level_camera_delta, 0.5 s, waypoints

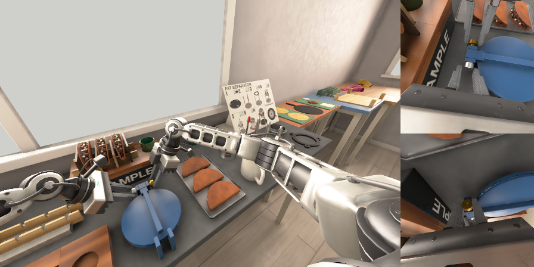R -159 399 363, -41 88 -23, 56 4 -83, 24. L -233 407 316, 53 71 47, 56 12 -82, 25. Base. Head -32 30. Camera 444, 0 50 87, 100 0 0

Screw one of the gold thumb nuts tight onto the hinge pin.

R500502500506501504490 L501500501495500496489 B500500500 E500500
